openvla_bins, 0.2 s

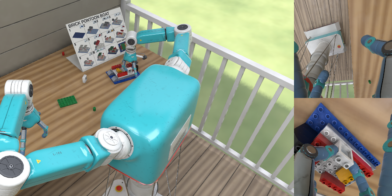R -107 -181 1732, -10 72 69, -85 30 -44, 25, tips 0 -19 122, 85 0 118, 0 19 123, -80 0 120. L -419 131 1019, -10 72 69, -99 -8 -6, 73, tips 0 43 123, 94 0 111, 0 -43 123, -93 0 111. Base. Camera 1134, 10 -72 -68

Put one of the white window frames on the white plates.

128 128 128 128 128 128 20 128 128 128 128 128 128 128 128 128 128 128 128 128 128 128 128 128 128 147 128 128 128 128 128 128 128 128 128 128 128 128 128 128 128
